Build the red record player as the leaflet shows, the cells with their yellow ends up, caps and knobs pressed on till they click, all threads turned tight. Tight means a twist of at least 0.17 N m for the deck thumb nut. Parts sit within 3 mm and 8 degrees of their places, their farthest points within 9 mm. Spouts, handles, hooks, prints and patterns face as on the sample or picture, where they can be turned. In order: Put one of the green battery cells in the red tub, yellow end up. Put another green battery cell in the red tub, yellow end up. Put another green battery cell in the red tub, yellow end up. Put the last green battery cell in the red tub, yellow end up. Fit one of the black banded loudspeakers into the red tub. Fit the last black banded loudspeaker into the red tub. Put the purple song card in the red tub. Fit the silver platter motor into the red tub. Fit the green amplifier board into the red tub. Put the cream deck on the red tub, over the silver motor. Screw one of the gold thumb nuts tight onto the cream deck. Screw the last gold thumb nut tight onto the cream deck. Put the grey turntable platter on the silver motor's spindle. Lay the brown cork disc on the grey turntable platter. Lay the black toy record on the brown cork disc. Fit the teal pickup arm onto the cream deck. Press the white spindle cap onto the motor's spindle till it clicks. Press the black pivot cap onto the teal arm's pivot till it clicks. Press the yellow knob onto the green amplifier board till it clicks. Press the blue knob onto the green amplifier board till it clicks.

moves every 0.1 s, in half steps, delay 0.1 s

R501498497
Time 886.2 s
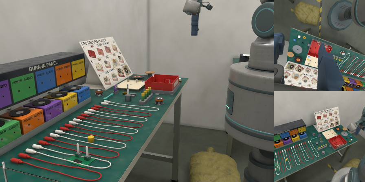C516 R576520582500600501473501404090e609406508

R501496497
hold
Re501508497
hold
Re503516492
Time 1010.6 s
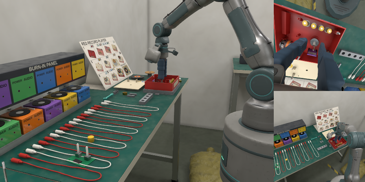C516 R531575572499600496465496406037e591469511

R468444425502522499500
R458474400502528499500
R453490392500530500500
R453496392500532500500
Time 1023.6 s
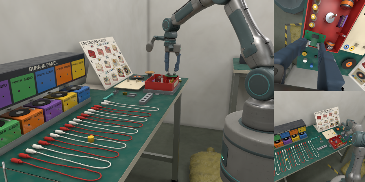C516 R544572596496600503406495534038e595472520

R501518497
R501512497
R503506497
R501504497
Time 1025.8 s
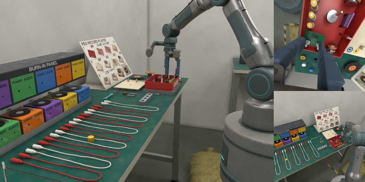C516 R544579596496600503406495535043e594474522

hold
R502488499
R502476499
R494462500500492500500
R480454499500480500500
R462460502499462498500
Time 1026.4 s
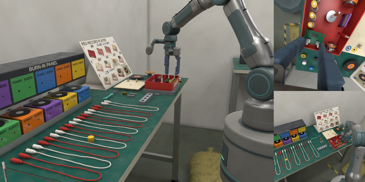C516 R543575597496600503406495533043e594473521

R444476505499446498500
R433490510499434498500
R428494509500430500500
R428496509500428500500
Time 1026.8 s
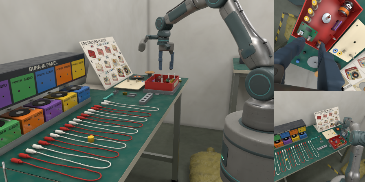C516 R533570598496600502400496499043e589476524

R428496507500428500500
R428498509500430500500
R428500507500430500500
R428506509500430500500
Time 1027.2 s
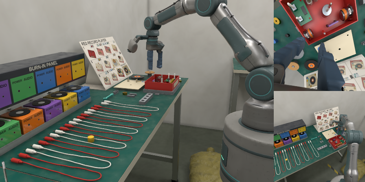C516 R518569600497600500413497451043e579485529

R428510509500430500500
R435520509500434500500
R440532507500440500500
R457540504500456500500
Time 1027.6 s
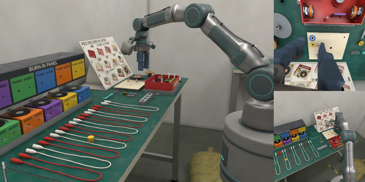C516 R503572603498600498447498416043e569497534

R477540501500476500500
R493530499500490500500
R499520498
R501510497
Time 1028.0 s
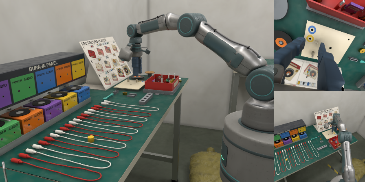C516 R497580603500600498466498406043e564506537

R501502497
hold
hold
hold
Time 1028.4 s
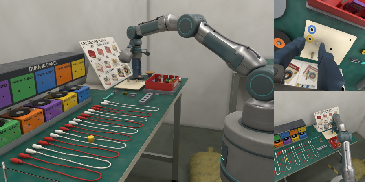C516 R497582604499600498466498406043e563506537

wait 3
R503506497503500501486
R505514496
R505524496500502500500
R504530499
R503530501
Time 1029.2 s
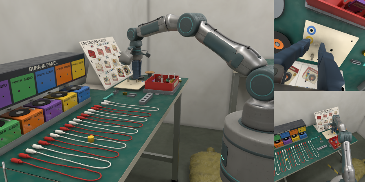C516 R497585603499600499466498406029e564506537

R503518501
hold
hold
R502496499
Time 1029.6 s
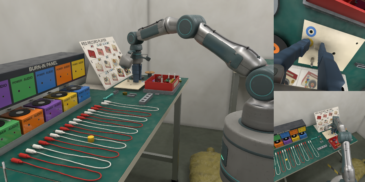C516 R497590604499600498465498406029e563507538

hold
hold
R501498497500500500471
hold
hold
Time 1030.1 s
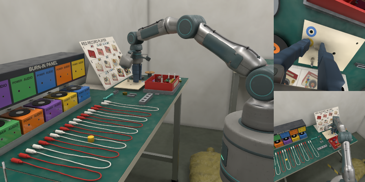C516 R497589604499600498465498406029e563508538

hold
hold
hold
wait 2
R503484497
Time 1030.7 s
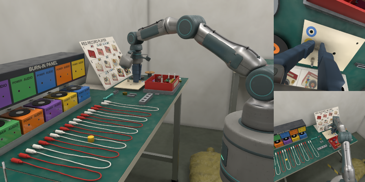C516 R497590604499600498465498406015e563508538

R503468497
R503442497
R507422495
R520406492
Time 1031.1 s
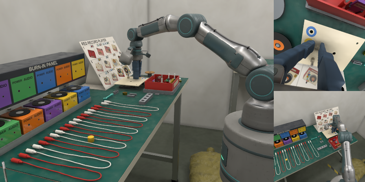C516 R498582604499600498465498406015e564506537

R537404485
R561418476
R580438468
R595464464500500500500
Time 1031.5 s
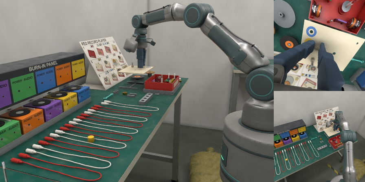C516 R506566601499600498466498406015e570495533

R598484465
R590500466
R575506472
R554508479
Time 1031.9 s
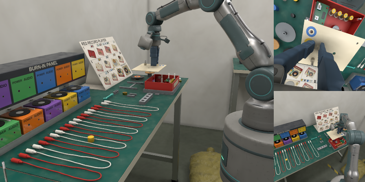C516 R525563594499600499466498406015e583479524

R537508485500500500500
R520508490
R510508494
hold
